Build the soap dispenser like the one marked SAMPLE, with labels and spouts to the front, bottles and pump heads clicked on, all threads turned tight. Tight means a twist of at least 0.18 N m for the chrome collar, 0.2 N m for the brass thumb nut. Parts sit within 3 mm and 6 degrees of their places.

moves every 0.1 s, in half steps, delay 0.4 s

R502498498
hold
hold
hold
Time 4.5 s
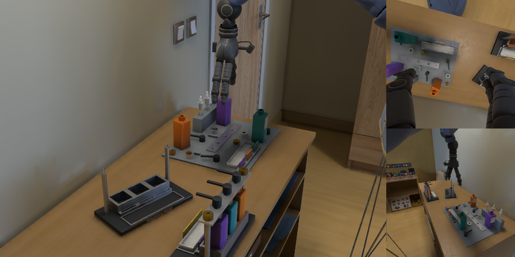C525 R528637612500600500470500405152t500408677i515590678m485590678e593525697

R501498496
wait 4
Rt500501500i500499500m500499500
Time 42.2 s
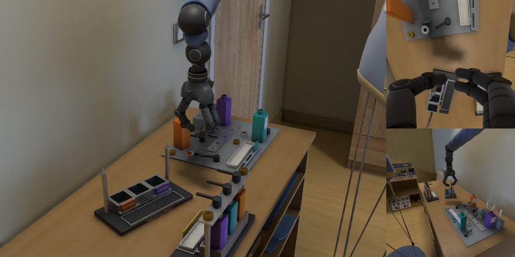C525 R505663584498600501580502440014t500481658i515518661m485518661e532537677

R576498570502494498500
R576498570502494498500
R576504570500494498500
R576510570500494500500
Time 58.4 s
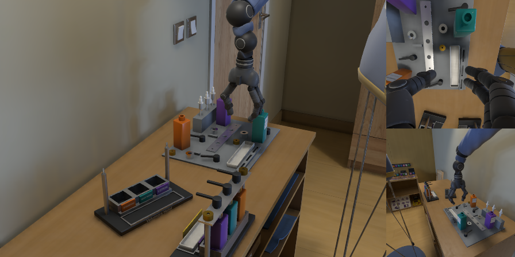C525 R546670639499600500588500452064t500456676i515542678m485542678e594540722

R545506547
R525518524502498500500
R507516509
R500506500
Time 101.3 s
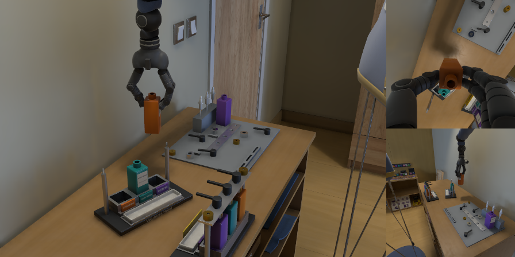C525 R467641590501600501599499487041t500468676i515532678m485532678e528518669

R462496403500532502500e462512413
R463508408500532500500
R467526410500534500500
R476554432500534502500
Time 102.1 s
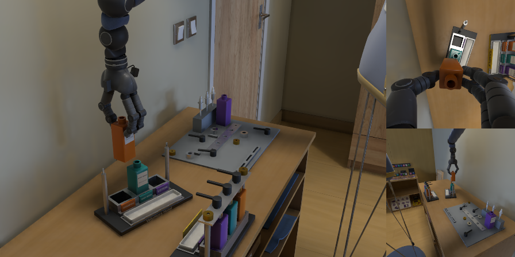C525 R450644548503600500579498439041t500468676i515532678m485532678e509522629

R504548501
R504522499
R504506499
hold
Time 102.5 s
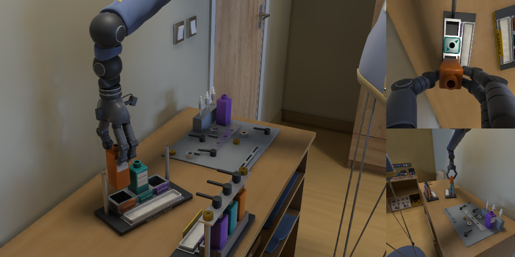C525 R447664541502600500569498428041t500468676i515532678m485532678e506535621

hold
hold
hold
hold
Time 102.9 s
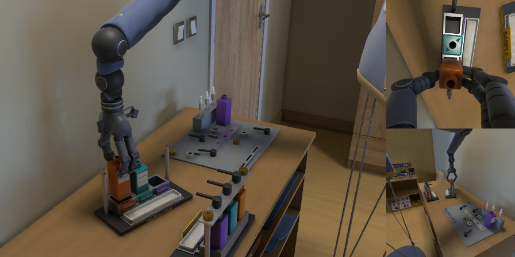C525 R447671542502600500569499428041t500468676i515532678m485532678e506539620

hold
R502498498
R504502501
R504506501
R504506499
R502506498
R502506498
R502508498
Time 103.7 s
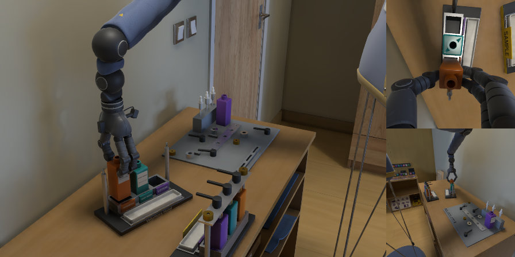C525 R447671542502600500569499428041t500468676i515532678m485532678e506540620

R502508498
R502508498
R502506498
R502508498
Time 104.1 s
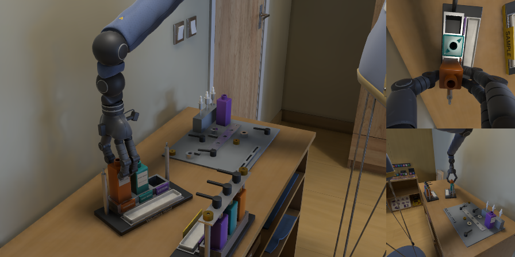C525 R447673542502600500569499428041t500468676i515532678m485532678e506541620

R502508498
R502508498
R502506498
R502506498
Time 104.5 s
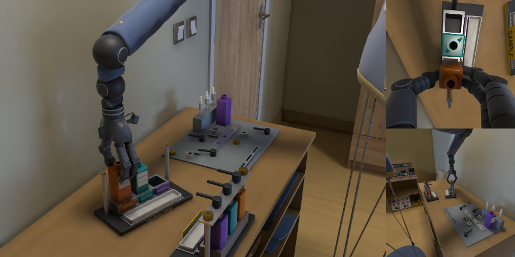C525 R447676542502600500569499428041t500468676i515532678m485532678e506543620

R502508498
R502508498
R502506498
R502506498
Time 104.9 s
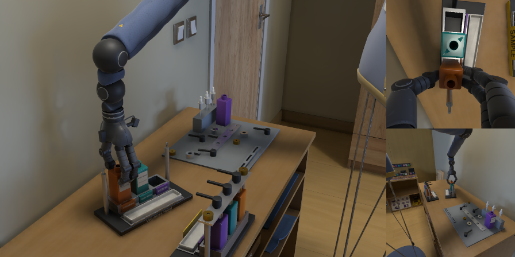C525 R447678542502600500569499428041t500468676i515532678m485532678e506544619

R502508498
R502512498
R502516500
R504520501
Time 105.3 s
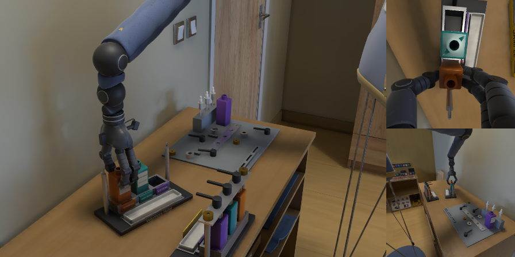C525 R447681542502600500569499428041t500468676i515532678m485532678e506546619

R504524501
R502526500
R502530500
R504532499
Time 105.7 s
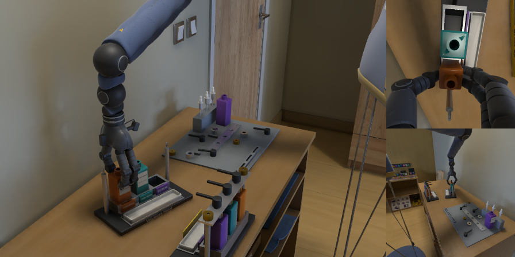C525 R447681542501600500569499428041t500468676i515532677m485532678e506546618

R500498498
R502498498
hold
hold
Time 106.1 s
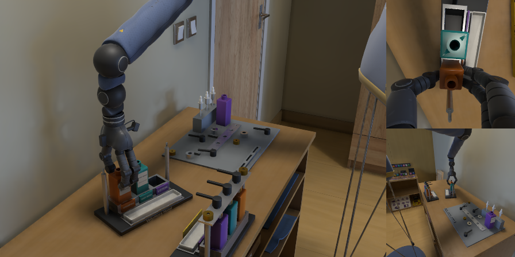C525 R447682542501600499569499428041t500469675i515532677m485532677e506547618

hold
hold
R502496498
hold
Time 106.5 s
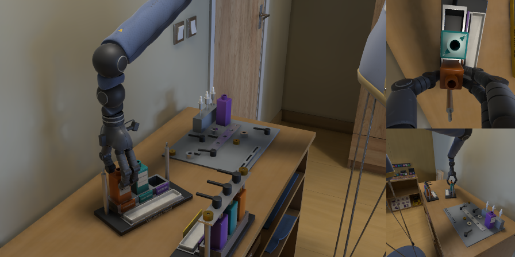C525 R447681542502600500569498428041t500469675i515533677m485533678e506547619

hold
hold
hold
R502496498
hold
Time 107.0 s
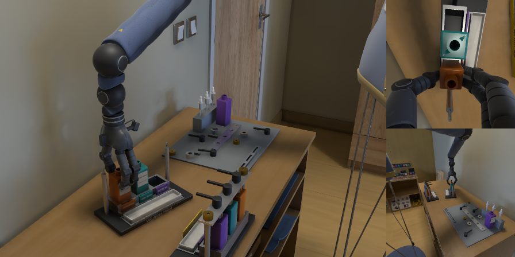C525 R447681542502600500569499428041t500469675i515532677m485532678e506547619

hold
Rt500531488i500475492m500475492
R502498498t500516495i500488497m500487497
R502500498t500499500i500500501m500500501
Rt500498500i500501500m500501500
Rt500497500i500503500m500503500
R502502498t500497500i500504500m500504500
Rt500492500i500508500m500508500
Rt500492501
hold
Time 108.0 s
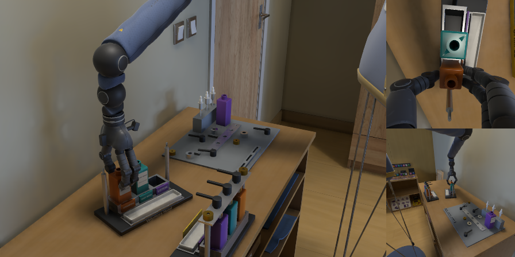C525 R447681542502600500569499428046t500466676i515534678m485534678e506547619

hold
Rt500498500
R502496498
hold
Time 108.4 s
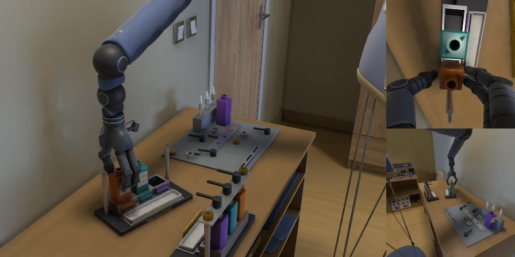C525 R447682542502600500569499428060t500458676i515541678m485541678e506547619

R502482498
R502460498
R506432503
R509410509
R520414529500498500500
R537442562500496498500e518462569
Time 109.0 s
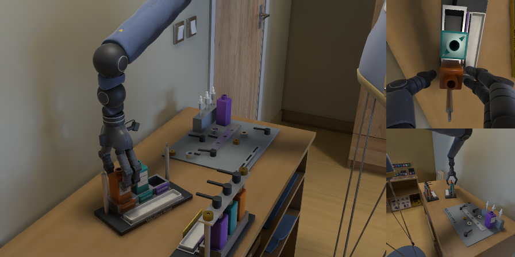C525 R447680542502600500569499428064t500456676i515542678m485542678e506546619

R550470584500496498500e528474585
R553488593500496500500e534486594
R553498593500496500500e537496590
R553498591500496498500e540496587
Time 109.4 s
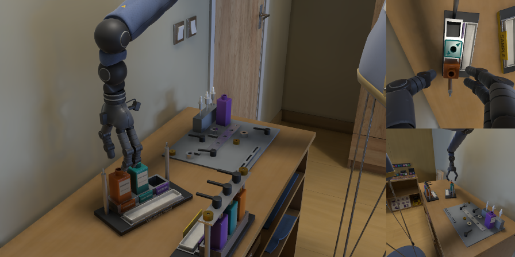C525 R449664545501600500570499428064t500456676i515542678m485542678e508536627

R553496591500496498500
R555502591502496498500
R553496593502496500500
R553496593500496500500
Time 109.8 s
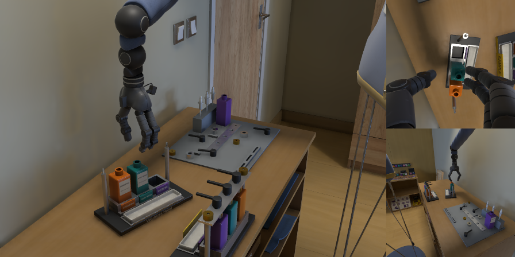C525 R460661565500600499572499431064t500456676i515542678m485542678e515532648

R553496593500494498500e557494577
R553498593e558492571
R553498591500496500500
R555498593500496500500
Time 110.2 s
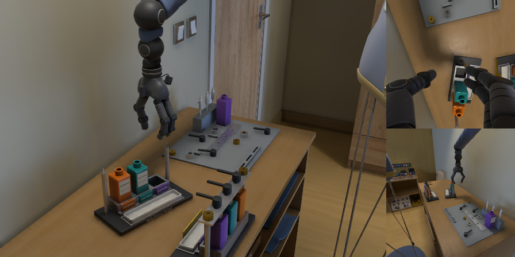C525 R472661586500600500574500433064t500456676i515542678m485542678e526530668

R555496593502496498500
R553496593502496498500e573498566
R551498593500496500500e578500562
R553498591500496500500
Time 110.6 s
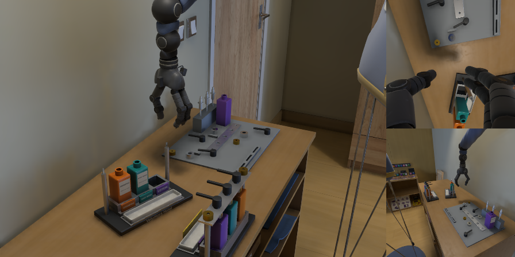C525 R483661607500600500577500436064t500456676i515542678m485542678e541529686

R555498591502496500500
R553496593502496500500
R551496593500496500500
R553498593500496500500
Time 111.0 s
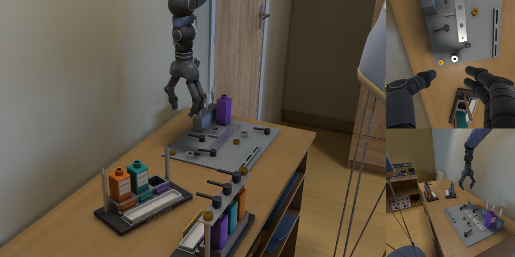C525 R494660629500600500579500438064t500456676i515542678m485542678e559529702

R553498591502496500500
R553496591502496500500
R551496591502496500500
R551498591502496500500
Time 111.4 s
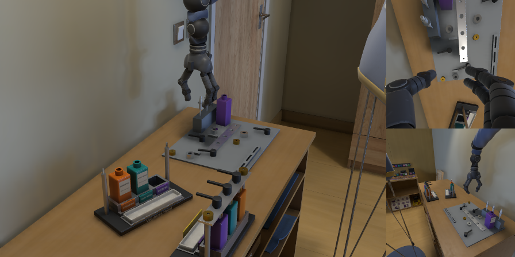C525 R506661650500600500581500441064t500456676i515542678m485542678e580531715

R553498593500496500500
R553496593500496500500
R549508588502496500500
R545530578
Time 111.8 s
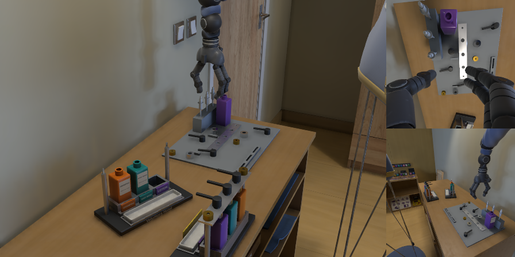C525 R517661671500600500583500443064t500456676i515542678m485542678e602534724

R532542555502498500500
R517542525502498500500
R505530505
hold
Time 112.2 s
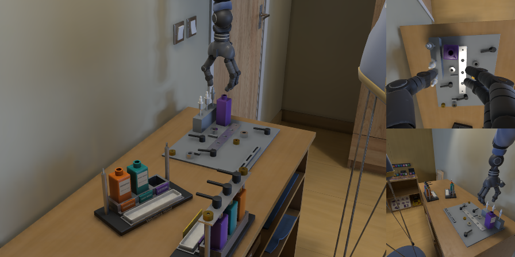C525 R529662692499600500584500446064t500456676i515542678m485542678e622537729

R503498496
hold
hold
hold
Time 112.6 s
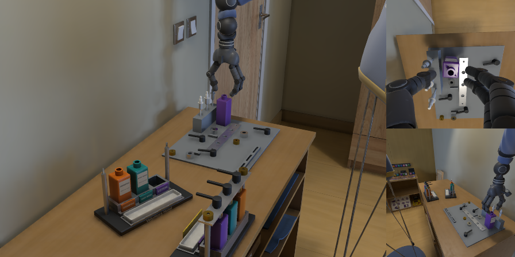C525 R533671700500600501585500447064t500456676i515542678m485542678e626538729

R500498498
hold
hold
R501498496
